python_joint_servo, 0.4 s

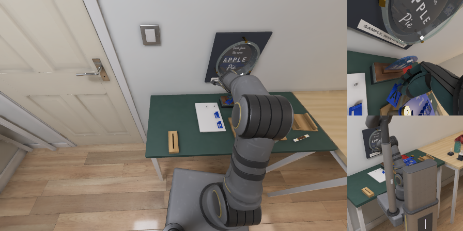R joints -11 23 -12 98 -44 40 74, 562 -81 941, 1 -11 -99, 71 -70 9, 1, tips 13 31 104, 20 44 105, 6 45 105. Torso joints 498. Base. Camera 13 169 1461, 59 8 -80, 13 -99 0
arm.servo_j([-0.189, 0.403, -0.215, 1.704, -0.772, 0.692, 1.294])
arm.gripper.move(0.001)
arm.move_thumb(0.013, 0.031, 0.104)
arm.move_index(0.020, 0.044, 0.105)
arm.move_middle(0.006, 0.045, 0.105)
torso.move(0.498)
base.move(0.000, 0.000, 0.000)

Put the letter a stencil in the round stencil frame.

arm.servo_j([0.368, 0.250, 0.010, 1.925, -0.482, 0.217, 0.408])
arm.gripper.move(0.000)
arm.move_thumb(0.013, 0.039, 0.101)
arm.move_index(0.019, 0.039, 0.103)
arm.move_middle(0.005, 0.042, 0.103)
